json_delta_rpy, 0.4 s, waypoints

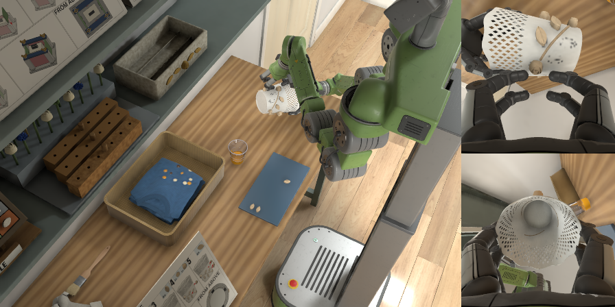R 437 -247 161, 57 81 14, -33 38 -86, 112, tips 18 -65 147, 18 64 147, -18 64 147, -18 -62 147. L 487 -213 237, 27 -20 -94, 57 82 0, 29, tips 18 23 131, 18 -22 131, -18 -22 131, -18 22 131. Base. Camera -22 1138 1606, 28 -55 -78, -87 -49 3

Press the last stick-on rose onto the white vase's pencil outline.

{"right": {"position": {"x": 0.2, "y": 0.3, "z": 0.6}, "rotation": {"roll": 0.2, "pitch": -0.1, "yaw": 0.0}, "grip": 0.77, "thumb": {"thumb_x": -0.7, "thumb_y": 26.0, "thumb_z": 3.0}, "index": {"index_x": 2.0, "index_y": -42.9, "index_z": 1.0}, "middle": {"middle_x": 2.0, "middle_y": -42.9, "middle_z": 1.0}, "ring": {"ring_x": 2.0, "ring_y": 36.1, "ring_z": 1.0}}, "left": {"position": {"x": 0.3, "y": 0.0, "z": -5.9}, "rotation": {"roll": 0.1, "pitch": 0.1, "yaw": 0.0}, "thumb": {"thumb_x": 0.0, "thumb_y": -0.7, "thumb_z": 0.3}, "index": {"index_x": 0.0, "index_y": 0.6, "index_z": -0.2}, "middle": {"middle_x": 0.0, "middle_y": 0.2, "middle_z": -0.1}, "ring": {"ring_x": 0.0, "ring_y": 0.1, "ring_z": -0.3}}, "base": {"forward": -0.1, "left": 0.0, "turn_left": 0.0}}
